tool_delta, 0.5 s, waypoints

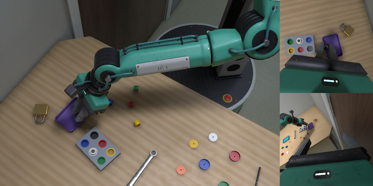R -25 715 913, -60 50 -63, -62 22 76, 110. L -142 906 422, -44 86 -24, -50 -1 87, 17. Camera 970, 3 88 48, 100 -4 0

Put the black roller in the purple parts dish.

R500499500 L502538518494500510483
